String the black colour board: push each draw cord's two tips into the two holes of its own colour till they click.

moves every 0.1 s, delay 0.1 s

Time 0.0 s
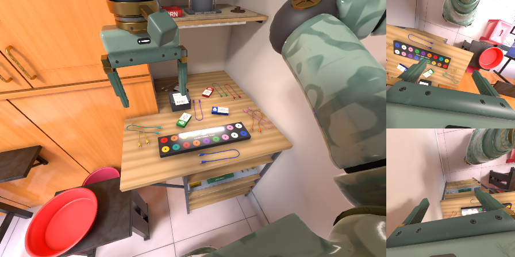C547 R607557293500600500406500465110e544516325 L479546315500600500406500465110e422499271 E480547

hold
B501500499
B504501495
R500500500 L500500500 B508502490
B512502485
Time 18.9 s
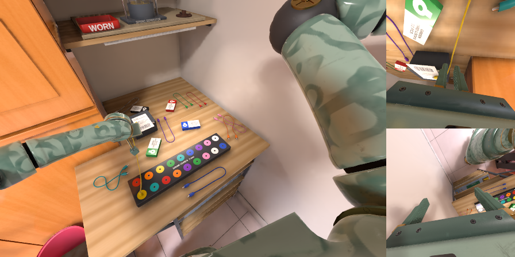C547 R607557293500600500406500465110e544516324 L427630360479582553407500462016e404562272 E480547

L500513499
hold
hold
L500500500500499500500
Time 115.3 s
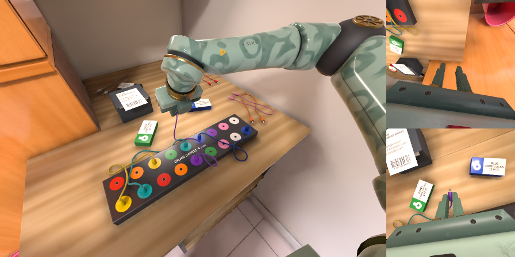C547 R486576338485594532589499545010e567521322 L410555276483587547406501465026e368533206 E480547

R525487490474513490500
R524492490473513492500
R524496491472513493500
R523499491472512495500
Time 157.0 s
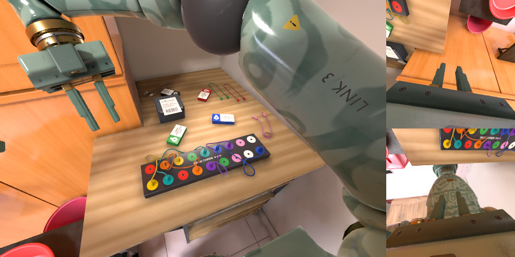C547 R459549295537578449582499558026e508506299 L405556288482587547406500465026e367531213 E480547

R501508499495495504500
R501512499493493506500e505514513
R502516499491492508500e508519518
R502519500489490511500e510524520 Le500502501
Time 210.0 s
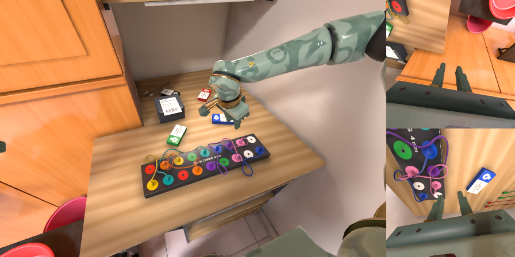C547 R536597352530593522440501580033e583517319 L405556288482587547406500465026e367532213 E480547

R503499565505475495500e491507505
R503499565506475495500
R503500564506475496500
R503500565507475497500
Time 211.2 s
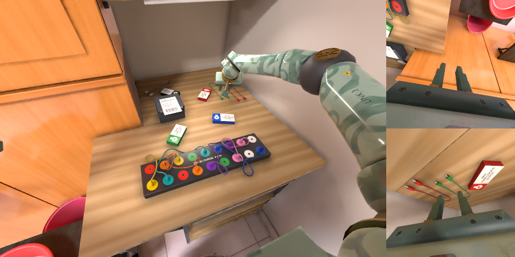C547 R538608417503583556400501504033e569540326 L405555288482587547406500465026e367532213 E480547

R500513500
R500506499
hold
hold
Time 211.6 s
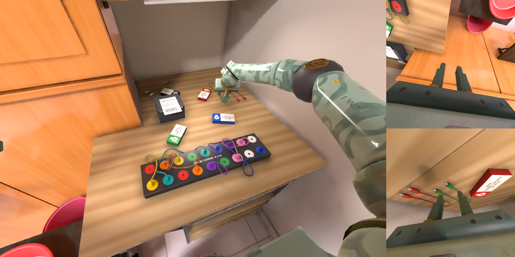C547 R537613418503582557400500504033e568542326 L405555288482587547406500465026e367532213 E480547

hold
hold
R499507500e492504498 Le501496498
R498514499
R497514499
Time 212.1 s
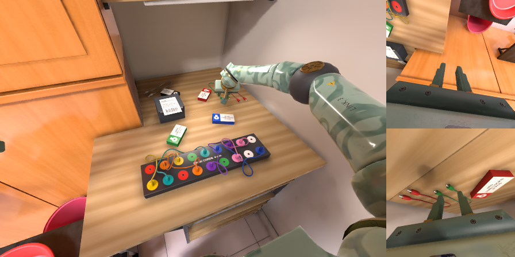C547 R537617419502582557400500504033e565546326 L405557289482586547406500465026e367532213 E480547

R499513499499501500500
R500508500
R500505500500500500500
R500502499
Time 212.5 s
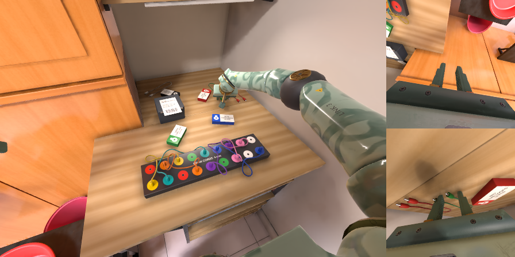C547 R537621418503582557400500505033e563549326 L405557289482587547406500465026e367532213 E480547

hold
hold
R500501499500500500467
hold
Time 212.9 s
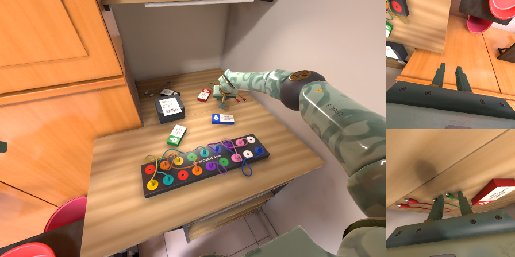C547 R536621418502582557400500505016e564549326 L405557289482587547406500465026e367532213 E480547

R502501500
R502501500
hold
hold
R500492497499501501500
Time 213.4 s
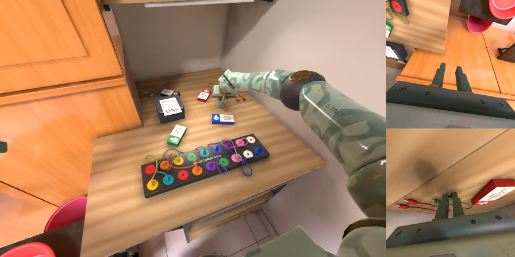C547 R536621418503582557400500505011e564549326 L405557289482587547406500465026e367532213 E480547

R499481494498502503500
R496468490498505506500
R492462483496509507500
R485462472494512507500
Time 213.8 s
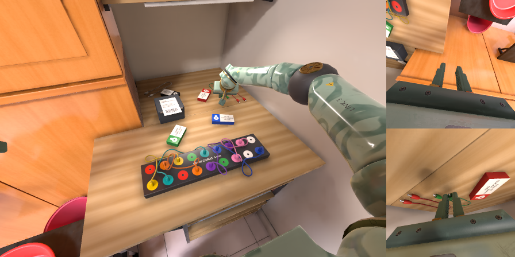C547 R535612415501583555401494510011e570539326 L405557289482587547406500465026e367532213 E480547

R478465462493515506500
R475473453493515504500
R472482449493514501500
R471490446495513498500
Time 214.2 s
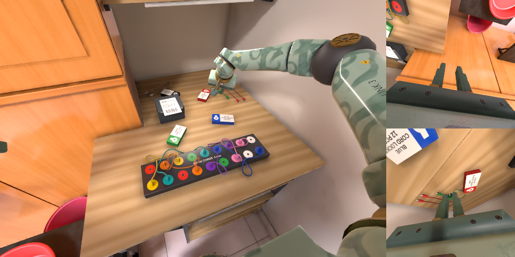C547 R526599399505588547405489531011e572527324 L405557289482587547406500465026e367532213 E480547

R470496446496512496500
R470499446498510495500
R470501446501509494500
R470503447503509494500
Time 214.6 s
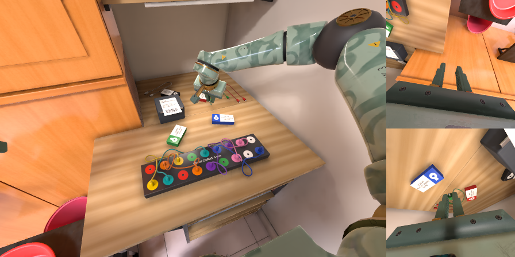C547 R514597376518589542411496546011e563519324 L405557289482587547406500465026e367532213 E480547

R471506448504508495500
R473512451505507496500
R476518456505507497500
R482526467504507498500
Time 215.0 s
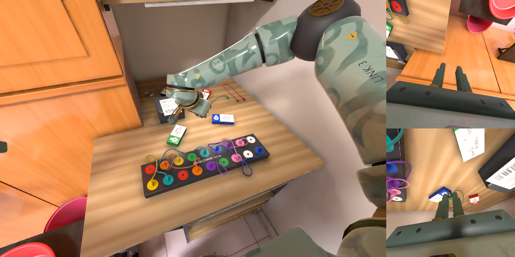C547 R503601355529584545417499555011e547519323 L405557289482587547406500465026e367532213 E480547

R488530478503507499500
R494530489502505499500
R498527496501504499500
R500522499499502499500
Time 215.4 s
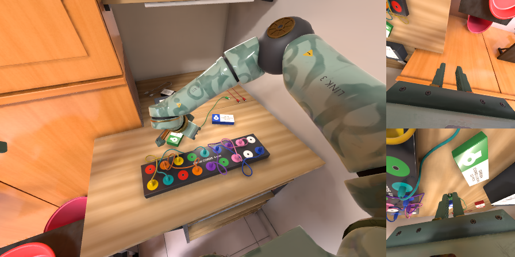C547 R499613347536581546422499563011e538527323 L405557289482587547406500465026e367532213 E480547

R500516499
R500510500
R500506500
hold
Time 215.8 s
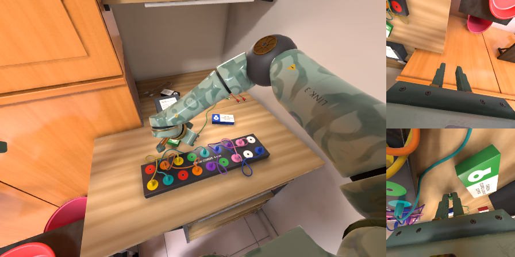C547 R499620347537582544423500564011e536531324 L405557289482587547406500465026e367532213 E480547

R500501500500501500515
hold
R500499499500500500500
hold
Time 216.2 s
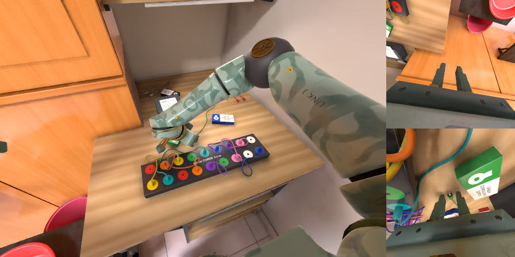C547 R498621347537582544423500564026e536531324 L405557289482587547406500465026e367532213 E480547

hold
hold
R501493500498500502500
R501487500495500504500
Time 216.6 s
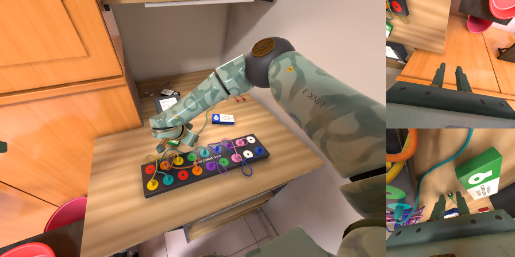C547 R499619347536583543423500564026e537531324 L405557288482587547406500465026e367532213 E480547

R501488499490500508500
R501494499486500512500
R501495500482500516500
R501495500478501518500
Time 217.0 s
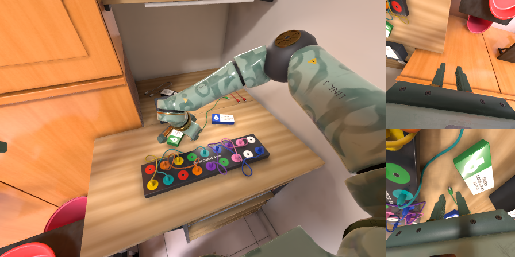C547 R499616347522594526423500564026e550530326 L405557289482587547406500465026e367532213 E480547

R501495500476501520500
R501495500476500520500
R501495500476500521500
R501495500476500521500
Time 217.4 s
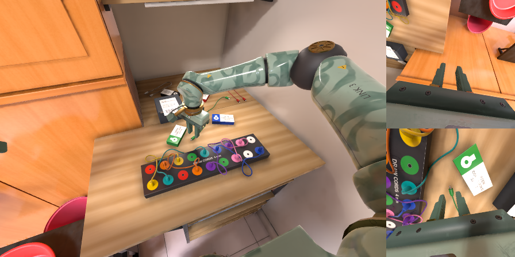C547 R499613347494599492423501564026e567536326 L405557289482587547406500465026e367532213 E480547

R501495500476501521500
R501496499477501520500
R501496499478500519500
R501496499480500517500
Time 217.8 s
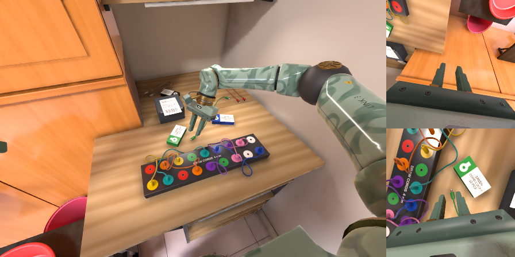C547 R499611347466585459424501565026e572546325 L405557289482587547406500465026e367532213 E480547

R500499499485500513500
R499502498489500510500
R499507498
R500511498
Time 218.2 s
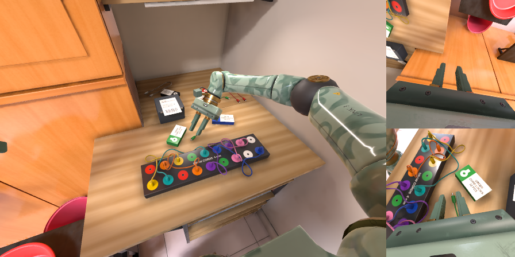C547 R499612347454571446424500565026e571552325 L405557288482587547406500465026e367532213 E480547

R500509499500500500500
hold
hold
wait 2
R499504501
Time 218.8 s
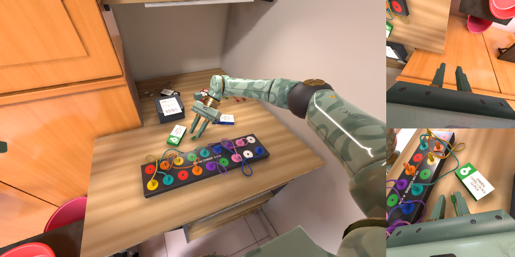C547 R499614347454571446424500565026e570553325 L405557289482587547406500465026e367532213 E480547

R498509502
R498512501
R499511500
R500508499
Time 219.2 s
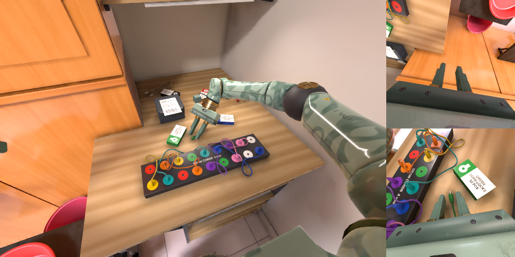C547 R498619347454571446424500565026e567556324 L405557289482587547406500465026e367532213 E480547

R501505499
R501503500
hold
hold
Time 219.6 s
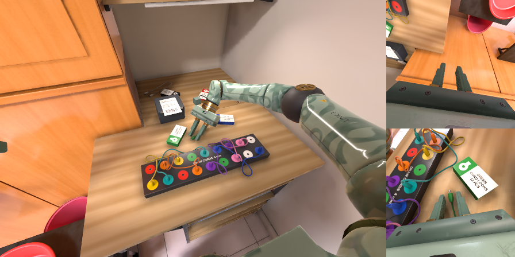C547 R498620348454570446424500565026e567557325 L405557289482587547406500465026e367532214 E480547

R500502500501500500474
hold
R500502500501500500500
hold
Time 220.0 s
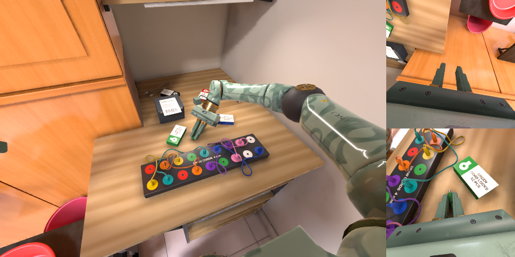C547 R498620347454570446424500565011e567556325 L405557289482587547406500465026e367533213 E480547

hold
hold
R501494498501500499500
R502485496503500498500
R503478495507500495500
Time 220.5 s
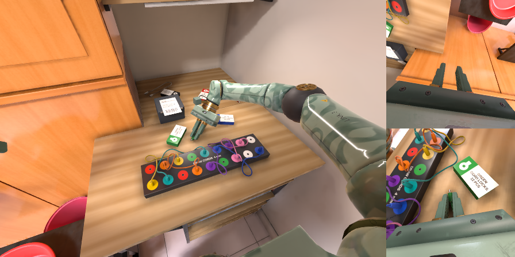C547 R499618347455572447424501565011e570554324 L405557288482587547406500465026e367532213 E480547

R504477494511500491500
R506476493515500487500
R508475491518500484500
R511475487520500482500
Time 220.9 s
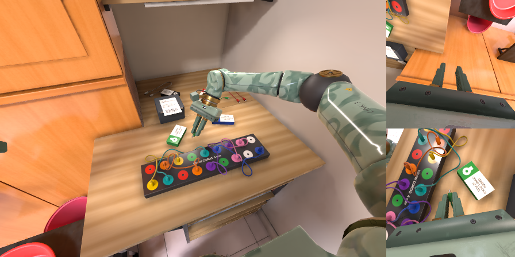C547 R501609344466586462424500565011e577542324 L405557289482587547406500465026e367532213 E480547

R513476483521500481500
R515480480521499481500
R517484479521499481500
R519489477521500480500
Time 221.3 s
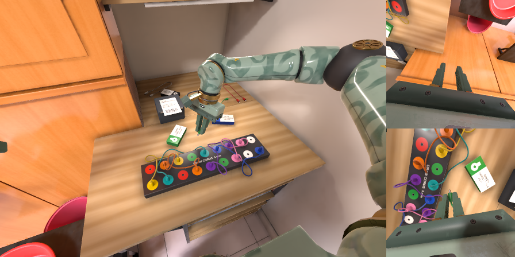C547 R507600337492599491424499565011e579528323 L405557289482587547406500465026e367532213 E480547

R520493475522500480500
R521497474522500480500
R521500475521500480500
R520502476521500480500
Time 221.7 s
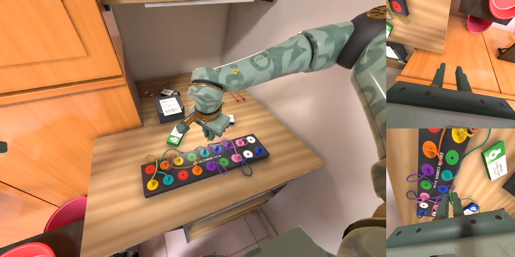C547 R515598327519595524423499564011e570517323 L405557289482587547406500465026e367532213 E480547

R519504477520500481500
R516506480518500484500
R514508483515500487500
R511513487510500491500
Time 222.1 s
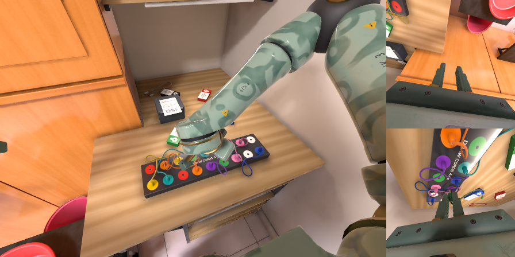C547 R523600319540577549423500564011e548514322 L405557289482587547406500465026e367532213 E480547

R508517490505500495500
R505517494502500498500
R502514498
hold
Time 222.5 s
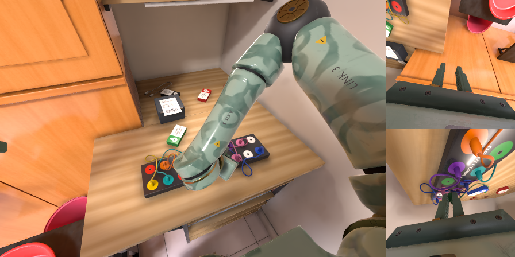C547 R526606315545571555423500564011e540519322 L405557289482587547406500465026e367532213 E480547

R500503500
hold
hold
hold
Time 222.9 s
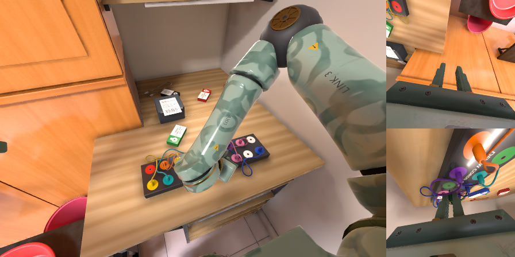C547 R526608316545571554423500564011e540520323 L405557289482587547406500465026e367532213 E480547

R500501500498500502500
R500502500495500504500
R501504500494500505500
R500504500494500505500
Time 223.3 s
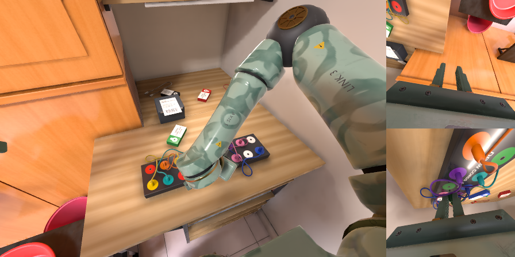C547 R526609316542576550423500564011e546520324 L405557289482587547406500465026e367532213 E480547

R500504500496500504500
R500503500
R500503500
R500503499
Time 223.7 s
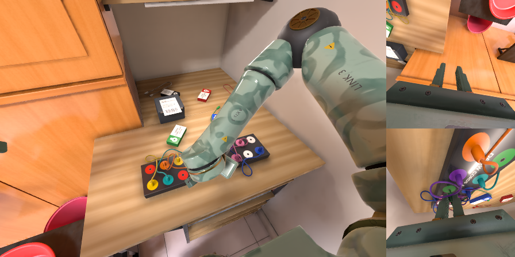C547 R526610316539579547423500564011e549521324 L405557289482587547406500465026e367532213 E480547

R501505499499500500500
R501505500
R501508500
R501510500498500501500
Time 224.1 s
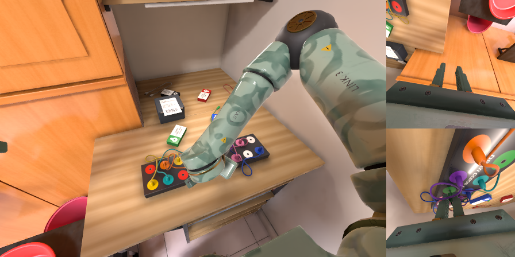C547 R526611316540578548423500564011e548522325 L405557289482586547406500465026e367533214 E480547

R501511500
R502511501
hold
R501507500
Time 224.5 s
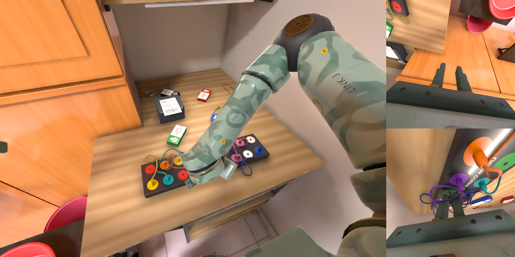C547 R526613316539579548423500564011e548523325 L405557289482586547406500465026e367533214 E480547

R501505499
R501503499499500500500
R500501499
R500500499500500500500
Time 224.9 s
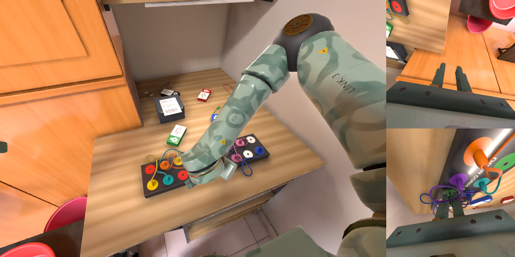C547 R526612316540578548423500564011e548523325 L405557288482587547406500465026e367532213 E480547

hold
R501500499
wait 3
R500498499
R500497500500500499500
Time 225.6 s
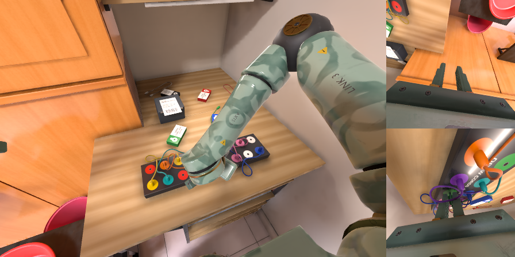C547 R526612316539579548423500564011e548523325 L405557289482587547406500465026e367532213 E480547

R501498500503500497500
R501499500506500494500
R501500500508500492500
R501499501507500492500
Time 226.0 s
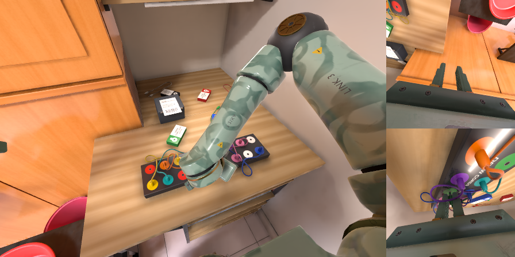C547 R526612316544573552423501564011e540523323 L405557289482587547406500465026e367532213 E480547

R501499500504500495500e487504498
R501500500
hold
hold
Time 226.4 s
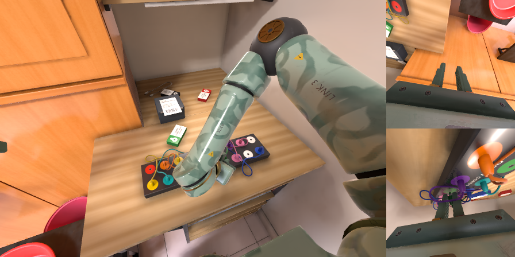C547 R526612316548568555423502564011e537524323 L405557288482587547406500465026e367532213 E480547

hold
R500500500502500501500
R501501500503500501500
R501503500502500501500
R500504500
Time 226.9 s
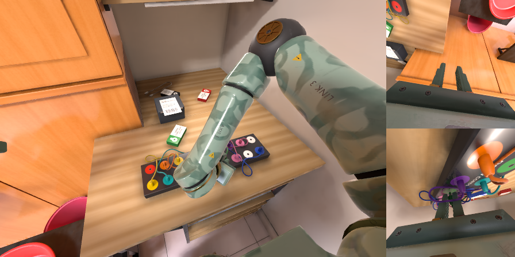C547 R526612316548567557423500564011e536525323 L405557288482587547406500465026e367532213 E480547

R501504500
R501504500
R501505500
hold
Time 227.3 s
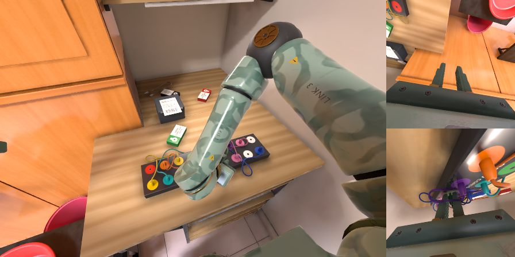C547 R526613316547567558423499564011e536526323 L405557289482587547406500465026e367532213 E480547

R501503500
R501502500
R501501500
hold
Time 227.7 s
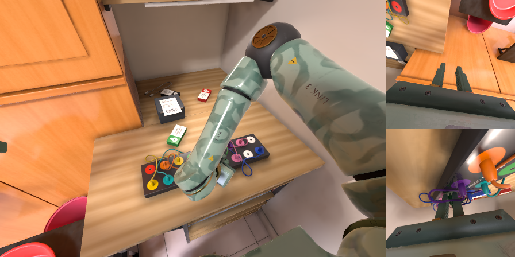C547 R526613316548567558423499564011e536526323 L405557289482587547406500465026e367532213 E480547

hold
hold
hold
R501501500500500500510
R501501500500500500505
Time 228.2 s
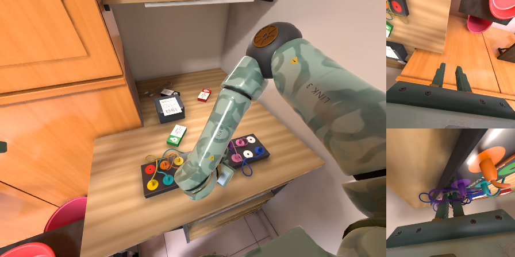C547 R526613316547567558423499564021e536526323 L405557288482587547406500465026e367532213 E480547

hold
hold
hold
hold
R500500500497501502500
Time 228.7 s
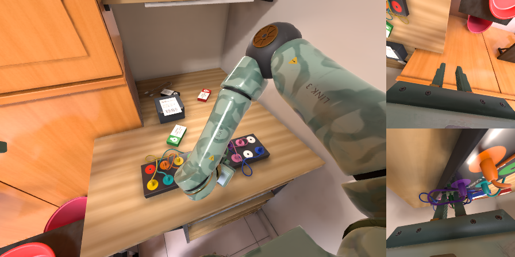C547 R526613316548567558423499564016e536526323 L405557289482587547406500465026e367532213 E480547

R500499500493503506500
R501497500489505511500
R501495499485507515500
R500494499483508517500
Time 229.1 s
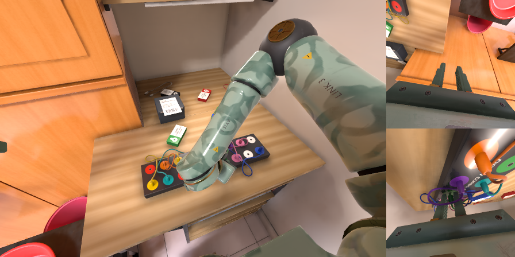C547 R526613316542578546427499568016e552524325 L405557288482587547406500465026e367532213 E480547

R500495499483509518500
R500495500485508517500
R501496500488507514500
R501497499492504509500
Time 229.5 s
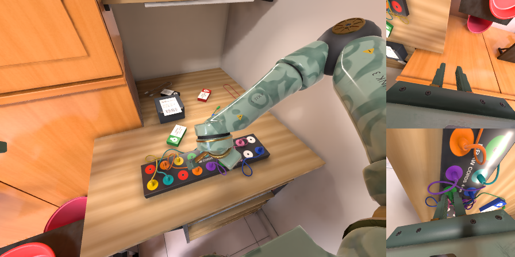C547 R526610316525594522436499577016e576526323 L405557288482587547406500465026e367532213 E480547

R500499499
hold
R500500500500500500500
hold
